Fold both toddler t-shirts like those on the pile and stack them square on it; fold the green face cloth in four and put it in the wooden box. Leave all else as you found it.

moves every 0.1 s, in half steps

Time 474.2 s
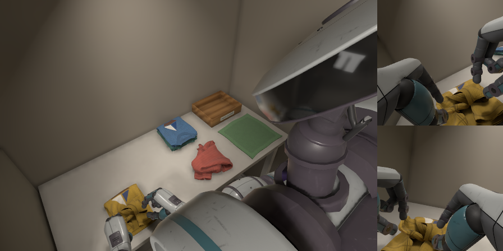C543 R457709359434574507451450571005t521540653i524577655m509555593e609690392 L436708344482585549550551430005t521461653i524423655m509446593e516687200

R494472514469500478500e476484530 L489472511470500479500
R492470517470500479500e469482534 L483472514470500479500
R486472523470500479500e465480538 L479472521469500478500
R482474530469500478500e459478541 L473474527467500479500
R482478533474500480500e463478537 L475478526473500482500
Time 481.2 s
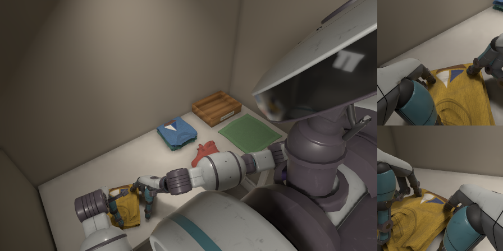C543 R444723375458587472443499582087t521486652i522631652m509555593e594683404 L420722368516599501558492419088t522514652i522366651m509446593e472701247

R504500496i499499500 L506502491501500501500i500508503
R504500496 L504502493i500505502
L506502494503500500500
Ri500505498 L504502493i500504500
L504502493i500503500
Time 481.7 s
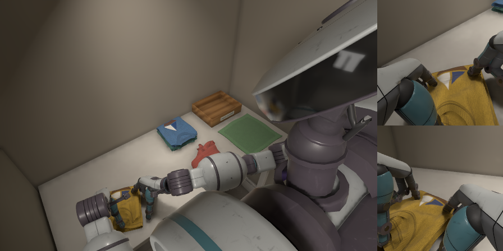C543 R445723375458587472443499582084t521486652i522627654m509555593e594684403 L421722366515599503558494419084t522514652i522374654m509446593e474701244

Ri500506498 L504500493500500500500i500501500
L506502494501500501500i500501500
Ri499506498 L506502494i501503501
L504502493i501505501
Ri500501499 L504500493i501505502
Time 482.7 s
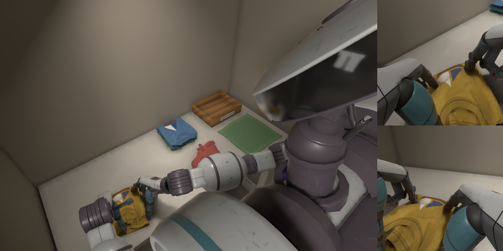C543 R445723375458587472443499582087t521486652i521632652m509555593e594684403 L424722363513599505558497419080t522514652i522381655m509446593e478701240

L504500493
Ri500499500 L504502493
L506502494500500500500
L506502494
Ri500499501 L506502494i499501500
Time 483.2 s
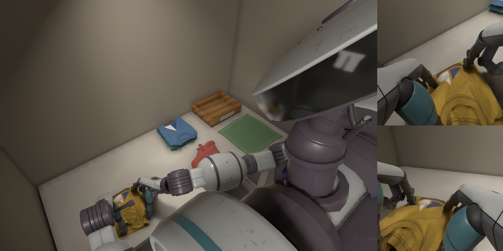C543 R445723375458587472443499582086t521486652i522631652m509555593e594684403 L425722361513599506558497419080t522514652i522381655m509446593e479701238

L503500494500500500500
L503500494
L504502493i500501500
Ri500499500 L506502494500500500500
hold
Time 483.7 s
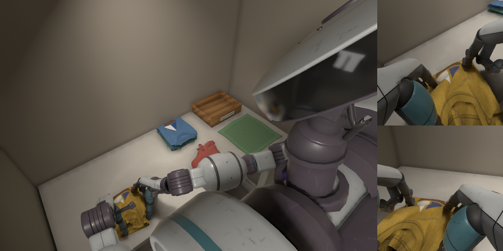C543 R445723375458587472443499582086t521486652i522629653m509555593e594684403 L426722360513599506558497419080t522514652i521380655m509446593e480700236

hold
hold
hold
R499478499 L500478500i501502501
R499456499i500499500 L500456500
R497442500e489484520 L499442499i501500500
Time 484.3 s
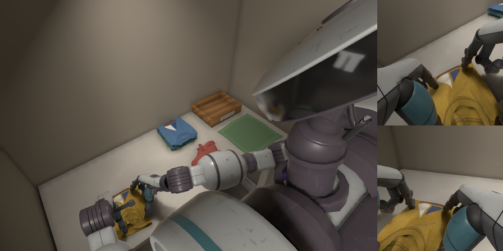C543 R445719375458586472443499582085t521486652i522629653m509555593e594683404 L426718360513599506558498419080t522514652i522382656m509446593e479700237

R500450500i500501500 L500450500i500492498
R500456506 L497456503501500501500i499489497e487500516
R499460510 L493460507e487502518
R494462523 L486464511503500500500
R490464530 L476464519504500501500
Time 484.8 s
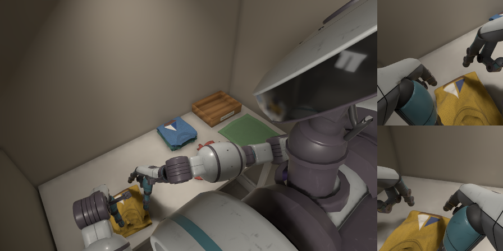C543 R444707378458587472443499582086t521486652i522630653m509555593e592680408 L424706361512599508558499419085t522514652i522371653m509446593e475700241

R487470541 L468470524i500499500
R486472551 L463474528503500503500
R485474558501500501500e496472530 L458476534503500503500
R483478559e496474530 L456482533
R490488541e497482520 L469488523501500501500
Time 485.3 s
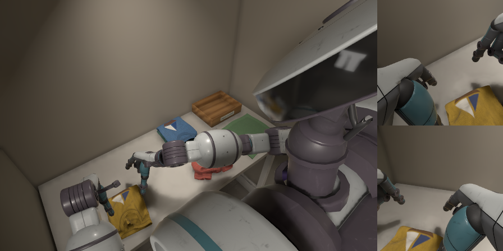C543 R441700391458587473443498582086t521486652i522630653m509555593e590674415 L414700369510599510558502419085t522514652i521370653m509446593e466699249

hold
hold
hold
hold
hold
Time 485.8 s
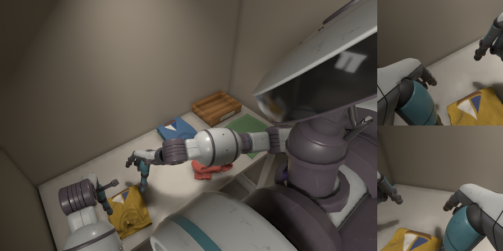C543 R441700391458587473443498582086t521486652i522630653m509555593e590673416 L414700369510599510558502419085t522514652i521370653m509446593e465699250

hold
L499502501
R500500500
hold
hold
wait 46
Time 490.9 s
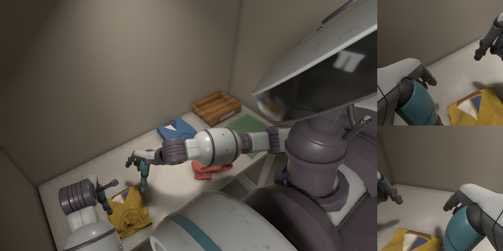C543 R441700391458587473443498582086t521486652i522630653m509555593e590673416 L413700369510599510558502419085t522514652i521370653m509446593e465699250

R494504503499502499500t501502501i500491502 L500504508499500499500t500494502i500502501
R489508503497502497500t501506502i500488502 L501506516t500490502i500505502
R484510504t500509501i500486501 L500510520497500497500t500488501i500508502
R486510506497500497500t500511501i500489500 L499510518496500499500t500488500i500510501
R487510504496500499500t500510500i500490500 L499510518496502499500t500491499i500509500
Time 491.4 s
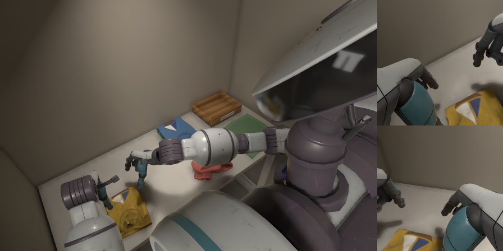C543 R438702392459587471444501583066t522497654i522612654m509555593e587673415 L413702373511599507558500419064t522499654i522382656m509446593e464699254

R487510504496500499500t500510500i500490500 L499510518497502497500t499491500i500507499
R489510503496500499500t500510500i500489500 L499510516497500497500t500491500i500507499
R490510504497500497500t500511500i500489500 L499510516497500497500t500489500i500509500
R492512506497502497500t500510500i500489500 L499512513497500497500t500489500i500510500
R492512506497502497500t500510500i500489500 L500512511497502497500t500490500i500511500
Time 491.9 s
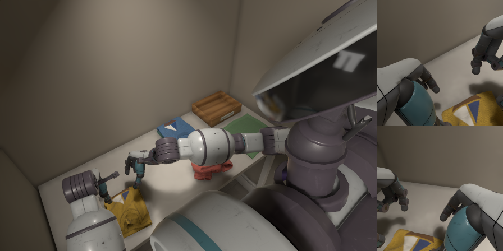C543 R435705393461586469444505583042t522512654i522595655m509555593e585674415 L413705377514599505557496418043t522484653i522396655m509446593e462698258

R492512503497500497500t500510500i500495500 L500512511496500499500t500491500i500511500
R493512501497500497500t500510500i500496500 L499512510496500499500t500492500i500511500
R496512501496500499500t500510500i500498500 L499514507497500497500t500502500i500501500
R497512500496502499500t500503499i501494499m500500499 L499512504497502497500t500495499i500507499m500500498
R499512501497500497500t500499500i500499500m499500500 L500512503t500501500i500502500m499500500
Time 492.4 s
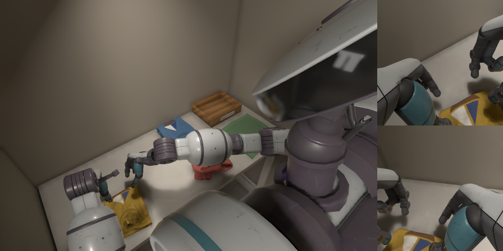C543 R434708394462586466444508583027t521525653i522589654m509555593e583674414 L413708379516599502557492418032t522478653i522406655m509445593e461698261

R497514500497500497500t500501500 L499512501499500499500t500496500i500505500m500500501
R499516501t500505500i500498500 L500516500499500499500t500497500i500503500m500500501
R500516500t501514498i502488498m500500496e503500500 L500516500t501487498i502513498m500500497
R503516500t500502500i500501500m501500500 L500516500t500499500i500501500m500499500
R501514501 L500516500t500496500i501504500m500500499
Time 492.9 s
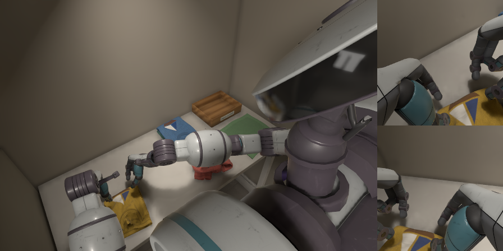C543 R434712394463586465445510583018t522531653i523585654m509554591e583674414 L413711379517599501556491418019t522470653i523415654m508445591e462698261

R501518499m500500502 L500518500t499505501i499494501m500500502
R500518500 L500518500
R500518500 L500516500
R500518500t500499500 L500516500
L500512500
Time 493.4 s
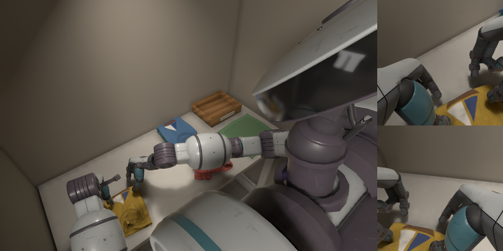C543 R434716394463586465445510583024t521527653i522589654m508554593e583676413 L413716379517599501556491418024t521473653i522411655m508446593e463699260

hold
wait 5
L501498499
hold
hold
hold
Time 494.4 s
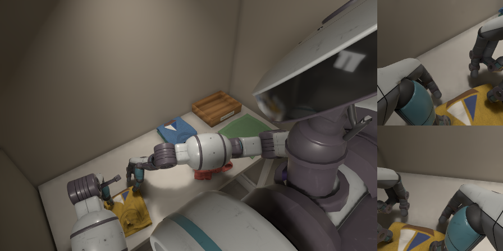C543 R434716394463586465445510583025t521527653i522589654m508554593e584676412 L413716379517599501556491418024t521473653i522411655m508446593e463699259

R500510497 L500510500
R500520494501500501500 L501520499
R501528493 L503528497501500501500
R500526494e501506493 L503526497
R500524494501500501500e500504494 L503524497
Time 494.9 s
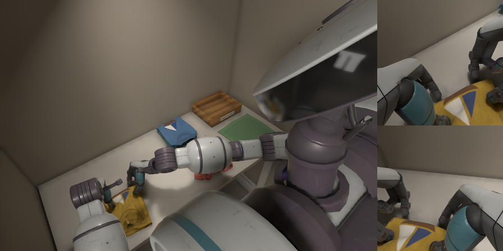C543 R434721392463586466445509583025t521527653i522589654m508554593e584678411 L414721378516599501556492418024t521473653i522411655m508446593e465700258

R500524494 L503524497
R500516497 L503518500
R499506499
L500504500
R500504500
hold
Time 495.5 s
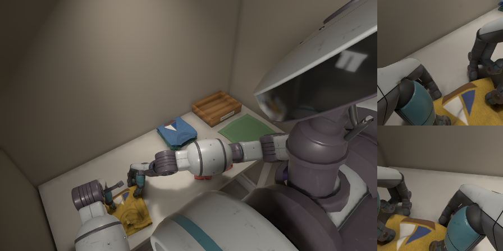C543 R434724392462586466444508583024t522527653i522589654m508554593e584678410 L414723378516599501556492418025t521473653i522411655m508446593e466700257

Rt499503500i500498500 L501504499t500496500i500503500
R500502497t499505500i500496500 L503502497501500501500t500494500i500505500
R501502496 Lt500494500
R501502496t499505500i500496500 L501504496t500495500i501505500
R501502496t499504500i500496500 L501504496t500495500i501505500
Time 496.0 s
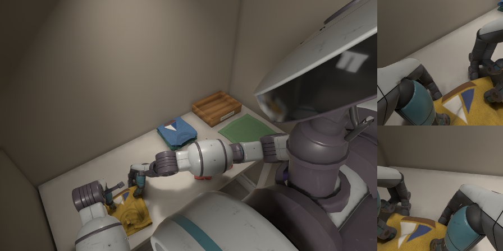C543 R435724391462586466444509583017t522532653i523585654m508554592e585679409 L414723377516599501556492418017t522469653i523416655m508446593e467700256

R501502496t499504500 L504504496t500495500i501505500
R501502496t499504500i500496500 L504504496t500495500i500505500
R503502497t499504500i500496500 L504504496t500495500i500505500
R501502496t499504500i500496500 L501504496t500495500i500505500
R501502496t499504500i500496500 L501504496t500495500i501505500
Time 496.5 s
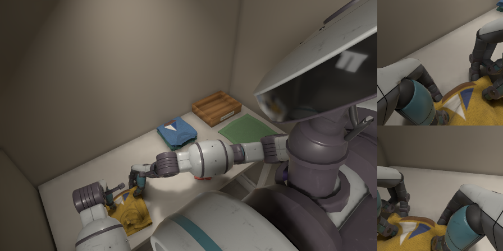C543 R435724390462586466444508583009t522537653i523580655m508554592e585679409 L415723376516599502556492418008t522463654i523423655m508446593e467700255

R501502496t499505500i500496500 L503504494t500494500i501506500
R503502497t499505500i500495500 L504504496t500494500i501506500
R503502497t499505500i500495500 L504504496t500493500i501507500
R501502496t499505500i500495500 L503506494t500493499i501507499
R501504496t500506500i501494500 L503506494t500492499i501508499
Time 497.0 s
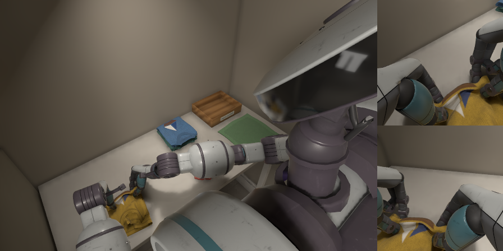C543 R436723388462586466444508583001t522543654i524575655m508554592e586679409 L416723375516599502556493418000t521457654i524429656m508446593e468700254

Rt500506500i501494500 Lt500495498i500506498
Rt499507499i501493499 Lt501486496i502515495m500500498
Rt499503499 Lt502477492i504524491m500501496
Rt500512496i502488496m500500499 Lt503472490i505527489
Rt501521493i503480493m500500496 Lm500500496
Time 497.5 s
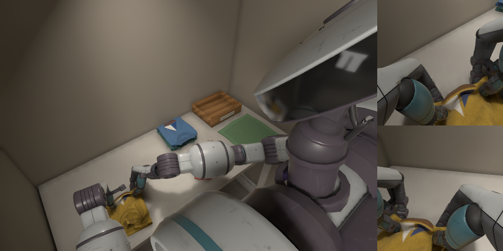C543 R436723388462586466444508583000t522546654i524571655m508554592e586680408 L416723375516599502556493418000t521455654i524432655m508446589e468700253

Rt502528489i505473489 Lm500500496
Rm500500496 Lm500500496
R500504500m500500496 Li505526489m500500496
Rm500500496 Lm500500496
R501494499m500500496 L501494499m500500496
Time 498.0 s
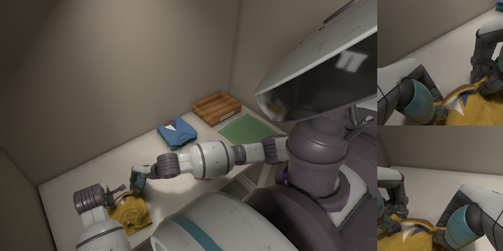C543 R436723388462586466444508583000t523547654i524569655m508555585e586680408 L416723375516599502556493418000t521454654i524432655m508446583e468700253

R503478497m500500496 L501478496m500500496
R503462497m500500496e497490511 L501464496m500499497
R501454496m500500496e496486516 L501456496
R503456494m500501497e494486514 L503456494m500498499
R504458493e496490510 L503456494
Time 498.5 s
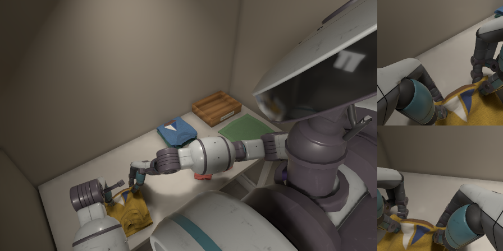C543 R437714387462586466445508583000t523547654i524569655m508555579e586678411 L417713373515599502556493418000t521454654i524432655m508444579e466700253

R503458494e496490510 L503456494
R503458494e494490511 L504458496
R501468496 L503468497
hold
hold
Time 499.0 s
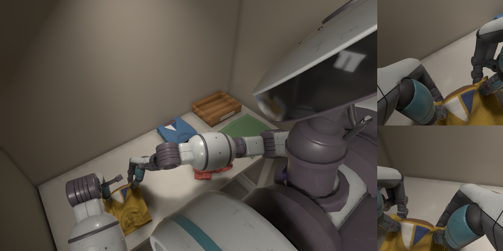C543 R438706386462586466445508583000t523547654i524569655m508556579e585676413 L417706372515599502556493418000t521454654i524432655m509444579e464699255

R500500500
hold
hold
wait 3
R504474493 L506474491
R508448486 L511448486
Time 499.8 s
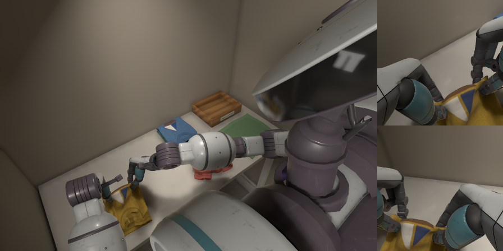C543 R438705386462586466445508583000t523547654i524569655m508556579e585676413 L418705372516599502556492418000t521454654i524432655m509444579e463699255

R508432486 L510432484e487494513
R508440489 L508438489e485496518
R504442493e486480520 L503440494499498499500
R503444497500498500500 L501442499
R501444501 L501446501
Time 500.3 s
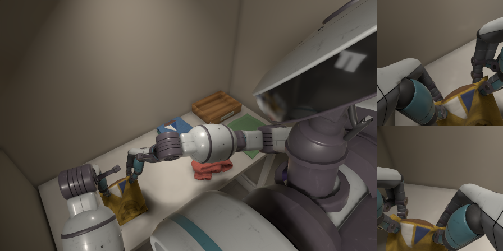C543 R440689384462586466444508583000t523547654i524569655m508556579e582672417 L420689370515599502557493418000t521454654i524432655m509444579e459697259

R504448504501498499500 L504448504500500500500
R510446518503498500500 L511448517501500501500
R517448531503498503500 L519446532503500503500
R527452549503500503500e530466532 L529450548503500503500
R533452561503500503500 L534454559504500501500
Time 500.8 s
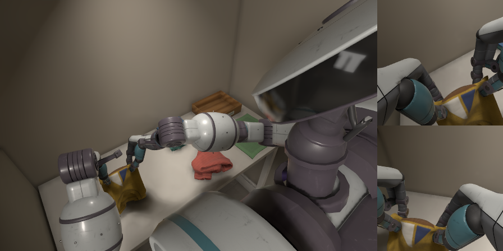C543 R443676389461586468443505582000t523547654i524569655m508556579e583666422 L423676375514599504557495418000t521454654i524432655m509444579e454695269

R537458568503500503500 L537462565504498501500
R539470566503498503500 L539470566
R540480565 L540478565503500503500
R540486565503498500500e560466522 L540486565503500503500
R541490566503500500500e564466521 L541492566
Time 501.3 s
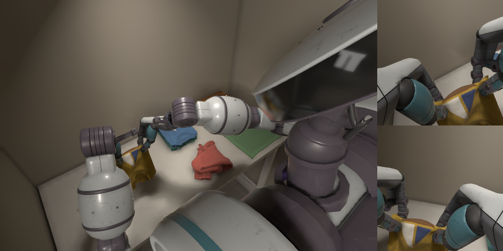C543 R451669404460586469443503582000t523547654i524569655m508556579e597658428 L432668390513599506558498419000t521454654i524432655m509444579e454693286

R546490570503500503500e568466517 L544492569504498501500e499488550
R548492573e574466511 L548492573e483482543
R551494576501498501500e575464510 L551492573e483480545
R553492578503498503500e574460508 L551494576503500503500e476472547
R554496579e574460505 L553496578e480474548
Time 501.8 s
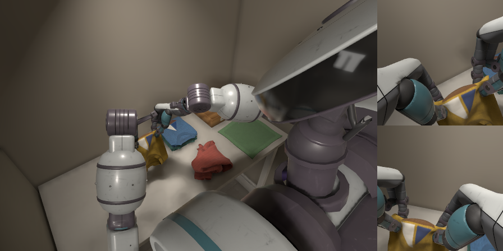C543 R464667424459587471442500581000t523547654i524569655m508556579e615649432 L445666410511599508559500419000t521454654i524432655m509444579e451689298

R554494579501500501500e571460502 L553496578504498501500e471466547
R553494578501500501500e565460500 L554494576e468460547
R553496575503500503500e564460498 L551496573504498501500e469460548
R553498572 L551496570e476462550
R551500568503498500500 L550498566504500501500e471458547
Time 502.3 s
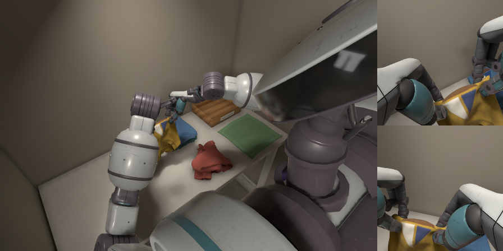C543 R476666442458586472442498581000t523547654i524569655m508556579e631639432 L457665427509599510560502420000t521454653i524432655m509444579e444679311

R547496566504498501500 L547496563e466450545
R543498559 L541500558e475456543
R541500552501500501500 L540500551503500500500e476456541
R538500546 L538498546e476456538
R537500545501500501500 L534498545503498500500e480456537
